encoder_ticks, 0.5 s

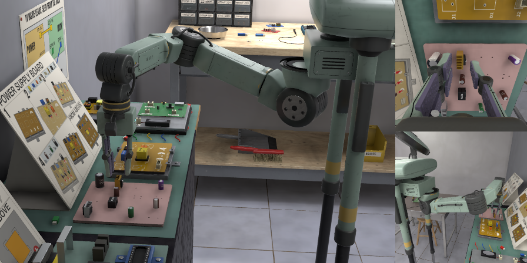R joints 25 107 -84 100 -72 93 -16, 671 227 63, 0 0 -100, -100 -3 0, 29. Torso joints 616. Base. Camera 375 1487 669, 8 -93 -37, -100 -9 2
2332,3268,1088,3183,1229,3101,1871,29,616,0,0,2048

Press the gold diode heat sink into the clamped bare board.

2334,3247,1064,3199,1204,3077,1877,29,616,0,0,2048
